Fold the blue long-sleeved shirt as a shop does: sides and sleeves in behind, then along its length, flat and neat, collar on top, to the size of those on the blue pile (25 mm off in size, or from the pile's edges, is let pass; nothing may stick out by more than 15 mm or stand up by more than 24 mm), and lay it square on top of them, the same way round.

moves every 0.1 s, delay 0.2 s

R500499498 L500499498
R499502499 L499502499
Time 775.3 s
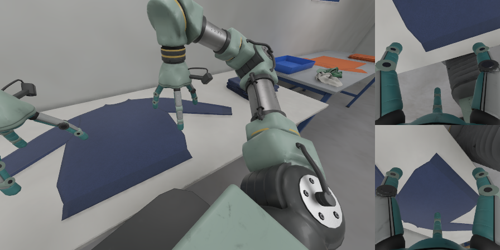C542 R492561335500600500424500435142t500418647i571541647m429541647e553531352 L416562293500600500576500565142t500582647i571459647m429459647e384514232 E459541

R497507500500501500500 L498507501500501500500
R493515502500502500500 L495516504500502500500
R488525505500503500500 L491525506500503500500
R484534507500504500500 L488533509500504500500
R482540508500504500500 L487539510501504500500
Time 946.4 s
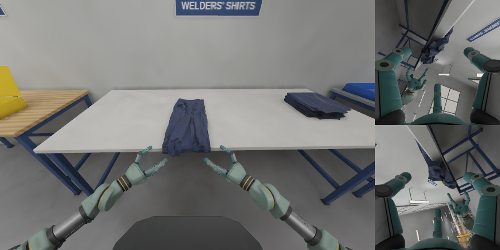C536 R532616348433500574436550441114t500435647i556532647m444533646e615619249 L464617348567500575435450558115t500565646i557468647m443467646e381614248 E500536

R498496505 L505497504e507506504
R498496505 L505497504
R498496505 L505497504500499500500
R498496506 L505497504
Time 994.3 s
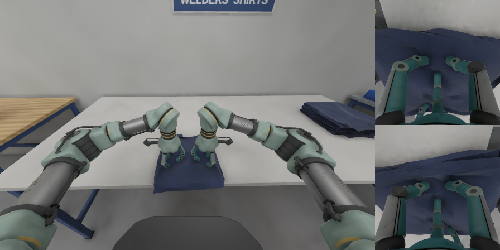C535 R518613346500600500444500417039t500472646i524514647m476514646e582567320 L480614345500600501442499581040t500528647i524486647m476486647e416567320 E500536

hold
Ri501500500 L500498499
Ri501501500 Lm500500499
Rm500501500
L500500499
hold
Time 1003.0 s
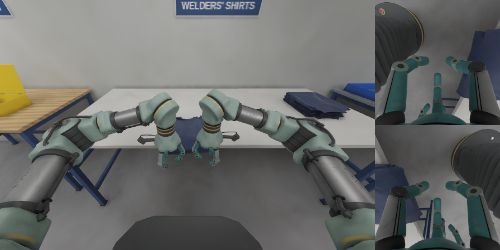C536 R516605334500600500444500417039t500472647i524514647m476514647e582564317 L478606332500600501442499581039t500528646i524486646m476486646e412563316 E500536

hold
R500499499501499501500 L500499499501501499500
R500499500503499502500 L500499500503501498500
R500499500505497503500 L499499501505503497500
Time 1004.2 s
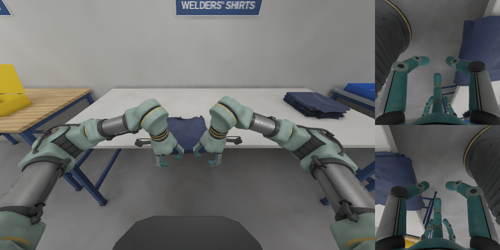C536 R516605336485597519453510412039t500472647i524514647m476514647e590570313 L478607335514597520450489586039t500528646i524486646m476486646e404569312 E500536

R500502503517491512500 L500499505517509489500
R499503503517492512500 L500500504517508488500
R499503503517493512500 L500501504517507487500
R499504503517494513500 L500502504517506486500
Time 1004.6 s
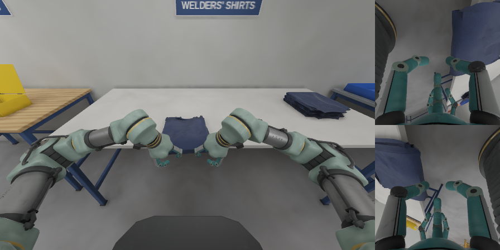C536 R515606338470589535459521411039t500472647i524514647m476514647e597578308 L479607337528589536457478588039t500528646i524486646m476486646e396575307 E500536

R499504502517496514500 L500503504517504486500
R499505503517497515500 L500504503517503485500
R499505503516497515500 L501506503517503485500
R500506504516497515500 L500507503516503485500
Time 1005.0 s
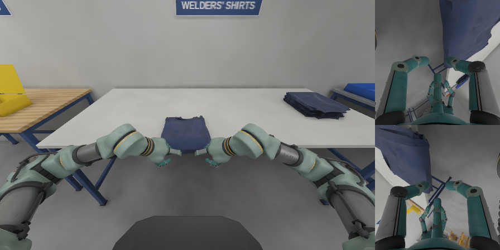C536 R514607340455576548462532413039t500472647i524514647m476514647e604589300 L479607340543575549459468585039t500528646i524486646m476486646e389586299 E500536

R500507503516497515500 L501507503516503485500
R500507504516498516500 L501507503516502484500e496552456
R499507504516499516500 L502507504516502484500e510567449
R499507505515500517500 L501508505515500484500e520572445
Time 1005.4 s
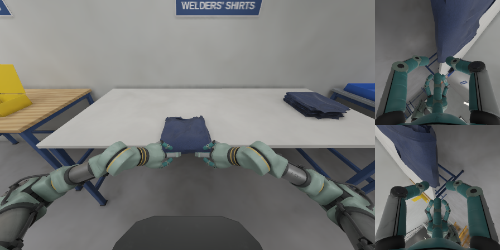C536 R514609342442557558458541419039t500472647i524514647m476514647e609602288 L480609341556557560456460580039t500528646i524486646m476486646e383599288 E500536

R499507505514501517500e492543457 L500508506515498483500e524564446
R499507505513502517500e486544458 L499508506513497483500e524553450
R499507505512503517500e479545459 L500507505512496484500e526546455
R499505505511503515500e477540464 L500506505511497485500e528539461
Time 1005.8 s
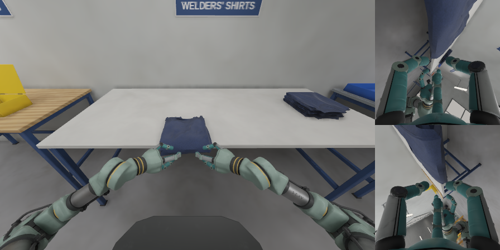C536 R513611344433535565451545425039t500472647i524514647m476514647e610614274 L481611343566535567449455573039t500528646i524486646m476486646e387619271 E500536

R500505504509503513500e476534469 L500505504509497487500e527532467
R500503503507502509500e479525477 L500504503507498490500e523523476
R500502502505502506500 L500502502505498494500e517515484
R500500501503501504500
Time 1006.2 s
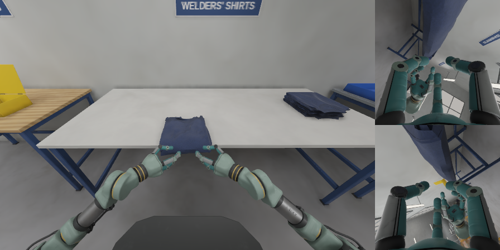C536 R513612346430515570441544432039t500472647i524514647m476514647e604628262 L481613346568515572439456566039t500528646i524486646m476486646e396633258 E500536

hold
L500499499500500499500
hold
hold
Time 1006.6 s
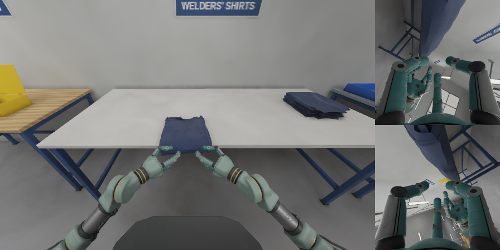C536 R513613347431508572438544435039t500472647i524514647m476514647e600632258 L481613347567508574436456563039t500528646i524486646m476486646e400637254 E500536

hold
Lt500494502i510495501m505503501
Li512494502
Lt500493501i512493502m505503501
Lt500490499i512493501m506503500
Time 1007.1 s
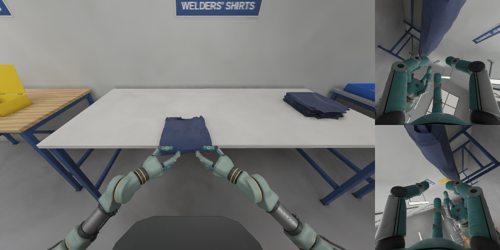C536 R513613347431507572437543435039t500472647i524514647m476514647e600632258 L481613346567508574436457563039t500527647i525485646m476487647e400637254 E500536

Li512493501m507504500
Li512493500m507504499
Li512493500
Li511494499
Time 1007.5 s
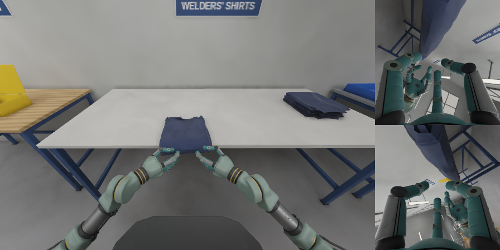C536 R513613347431507572437543435039t500472647i524514647m476514647e600632258 L481613346567508574436457563038t500516647i541476648m483491648e400637254 E500536

Li508495500
Li507496500
Li505497500
Li505497500
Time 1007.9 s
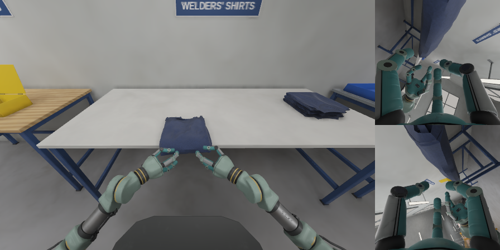C536 R513613347431507572437543435039t500472647i524514647m476514647e600632258 L481613346567508574436457563044t500514647i554469648m488493647e400637254 E500536

Li505497500
Li505498500
Rt500508501i509505501m505497501 Li505498500
Ri512507502 Li505497499
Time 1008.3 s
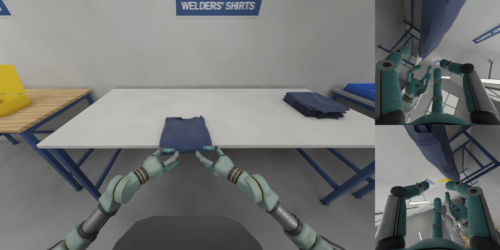C536 R513613347431507572437543435039t500472647i524514647m476514647e600632258 L481613346567508574436457563049t500514647i560465648m488493647e400637254 E500536

Rt500509500i512507502m505497501 Li505497499
Rt500509499i512507502m507496500 Li505497499
Ri512507501m508496499 Li504497499
Ri512507500 Li503498499
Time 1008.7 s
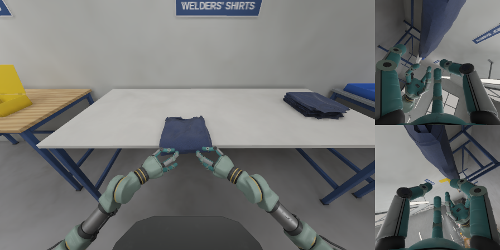C536 R513613347431507572437543435039t500480648i534520648m480511648e600632258 L481613346567508574436457563053t500514647i566462648m488493647e400637254 E500536

Ri513507500m504498499
Ri512507499
Ri510506499
Ri508505499
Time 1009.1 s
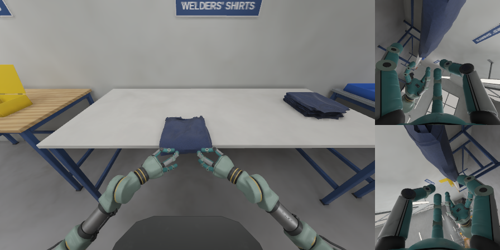C536 R513613347431507572437543435039t500487647i548528649m488507647e600632258 L481613346567508574436457563056t500514647i570459647m488493647e400637254 E500536

Ri506504500
Ri505503500
Ri505503500
Ri505503499
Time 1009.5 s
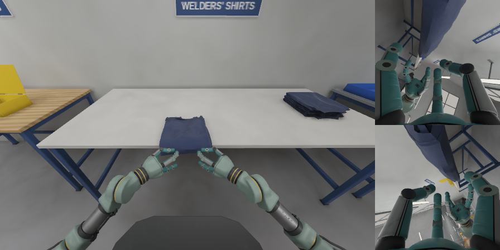C536 R513613347431507572437543435048t500487647i559534649m488507647e600632258 L481613346567508574436457563057t500514647i571459647m488493647e400637254 E500536

R500499500i505503499 L500498501
R500499506i505503499e495502505 L499499507e506502505
R500499514i505502499e490503509 L498499514e509502509
R499499520i504502499e487504512 L498499519
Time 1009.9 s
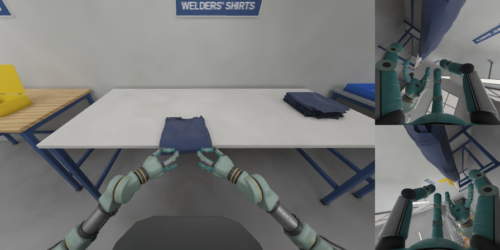C536 R513613347431507572437543435053t500487647i566538648m488507647e600632258 L481613347567508574436457563057t500514647i571459647m488493647e400637254 E500536

R499500522e487503514 L497499522
R500500522e490500516 L497499522
R500500521e494497517 L497499522
R500499521500500499500 L497499522
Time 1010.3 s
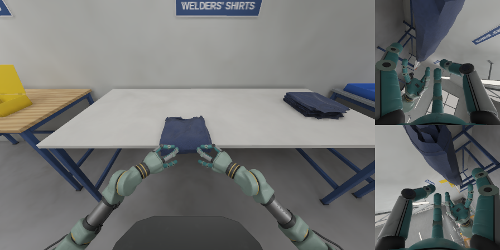C536 R513614354431507572437543435056t500487647i570540647m488507647e597633261 L480613353567508574436457563057t500514647i571459647m488493647e402637257 E500536

R500499521 L497499522
R500499520 L498499520
R500500517 L498500517
R500500515 L499499515
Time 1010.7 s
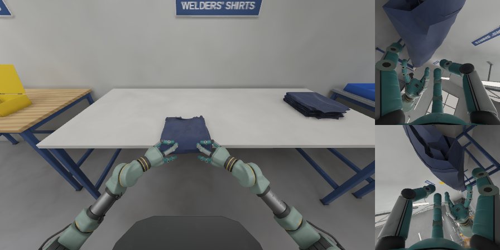C536 R513614361431508572438544435056t500487647i570540647m488507647e595632266 L479613361567508574436457563057t500514647i571459647m488493647e401634263 E500536

R501499514 L500500514
R500499514 L500499514
R500500514 L500500513
R500502510 L500501510
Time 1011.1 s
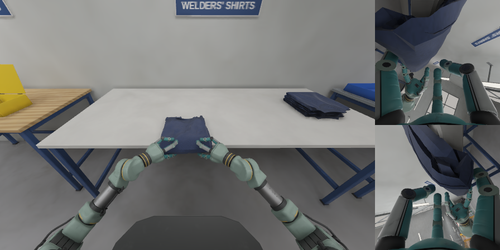C536 R513614366431508572438544435056t500487647i570540647m488507647e595630270 L479614366567508574436457563057t500514647i571459647m488493647e402632267 E500536

R500504506 L500504506
R500505503 L500506503
R500505502 L500506502
R500506502 L500506502
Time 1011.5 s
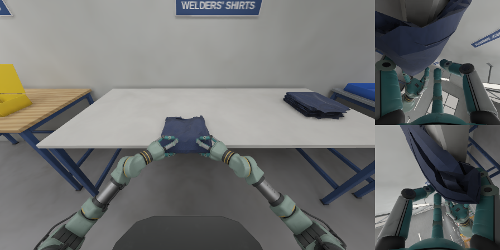C536 R513615370431508572438544435056t500487647i570540647m488507647e594628273 L478615369567508574436457563057t500514647i571459647m488493647e402631270 E500536

R500506502 L500506502
hold
R500501500 L500501500
hold
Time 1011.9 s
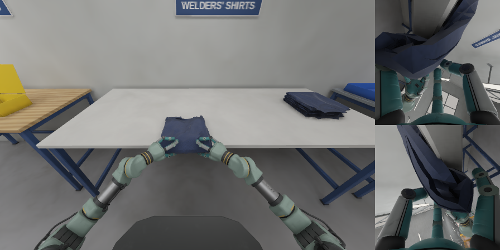C536 R513618371431508572438544435056t500487647i570540647m488507647e594628273 L478617370567508574436457563057t500514647i571459647m488493647e402631270 E500536

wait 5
Li500500499
Li491505503
Li488507504
Li487507504
Li487507503
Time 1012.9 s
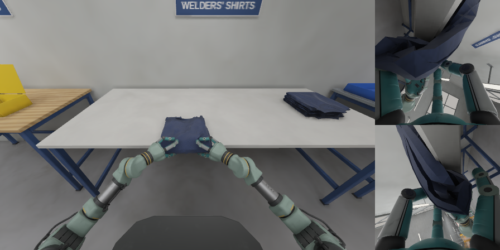C536 R513618371431508572438544435056t500487647i570540647m488507647e594628273 L478618371567508574436457563054t500514647i567461648m488493647e402631270 E500536

Li487508503
Li487508502
Li487508501
Li487507500
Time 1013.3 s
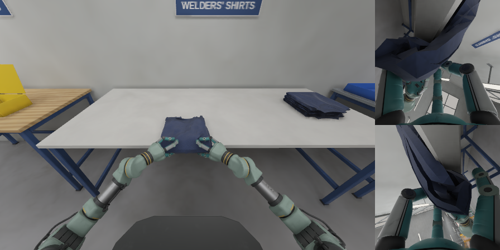C536 R513618371431508572438544435056t500487647i570540647m488507647e594628273 L478618371567508574436457563042t500514647i552470652m488493647e402631270 E500536

Li487507500
Li487507500
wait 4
L500494499
hold
